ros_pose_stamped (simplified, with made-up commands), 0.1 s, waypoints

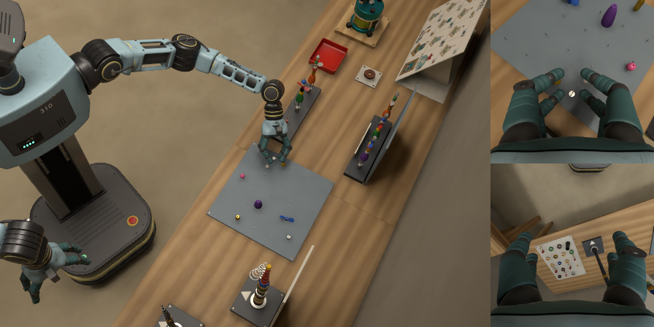R 500 -172 1132, 0 0 -100, 0 100 0, 112, tips 19 -66 131, 19 66 131, -19 66 131, -19 -66 131. L 497 546 824, 56 -38 -74, -56 -83 0, 22, tips 19 19 131, 19 -19 131, -19 -19 131, -19 19 131. Base. Camera 966 -86 2239, -32 34 -88, 66 75 5
right_pose: {position: {x: 0.4996, y: -0.1720, z: 1.1316}, orientation: {x: 0.000, y: -1.000, z: 0.001, w: 0.001}}
right_gripper: {position: 0.1117}
right_thumb: {thumb_x: 0.0186, thumb_y: -0.0658, thumb_z: 0.1312}
right_index: {index_x: 0.0186, index_y: 0.0657, index_z: 0.1312}
right_middle: {middle_x: -0.0186, middle_y: 0.0657, middle_z: 0.1312}
right_ring: {ring_x: -0.0186, ring_y: -0.0657, ring_z: 0.1312}
left_pose: {position: {x: 0.4970, y: 0.5459, z: 0.8238}, orientation: {x: 0.892, y: -0.272, z: 0.344, w: 0.107}}
left_gripper: {position: 0.0220}
left_thumb: {thumb_x: 0.0186, thumb_y: 0.0192, thumb_z: 0.1313}
left_index: {index_x: 0.0186, index_y: -0.0190, index_z: 0.1311}
left_middle: {middle_x: -0.0186, middle_y: -0.0195, middle_z: 0.1311}
left_ring: {ring_x: -0.0186, ring_y: 0.0192, ring_z: 0.1309}
base: {forward: 0.0000, left: 0.0000, turn_left: 0.000}

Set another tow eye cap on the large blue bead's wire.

right_pose: {position: {x: 0.4997, y: -0.1721, z: 1.1315}, orientation: {x: 0.000, y: -1.000, z: 0.000, w: 0.001}}
left_pose: {position: {x: 0.4968, y: 0.5466, z: 0.8166}, orientation: {x: 0.893, y: -0.266, z: 0.347, w: 0.104}}
left_gripper: {position: 0.0224}
left_index: {index_x: 0.0186, index_y: -0.0187, index_z: 0.1313}
left_middle: {middle_x: -0.0186, middle_y: -0.0191, middle_z: 0.1312}
left_ring: {ring_x: -0.0186, ring_y: 0.0192, ring_z: 0.1314}
